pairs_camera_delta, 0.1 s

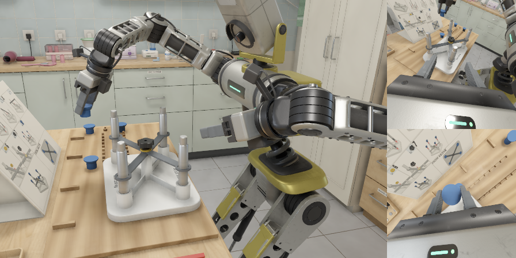R -320 -63 965, -44 79 42, 26 -34 91, 41. L 55 -1 663, -58 12 80, 78 -21 60, 68. Base. Camera 507, 2 -94 -35

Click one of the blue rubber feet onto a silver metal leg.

R: position x=+19 y=+5 z=-29 rotation rx=+0.2 ry=-8.9 rz=-3.4 grip=-1 | L: position x=+0 y=+0 z=+0 | base forward=+0 left=+0 turn_left=+0.0
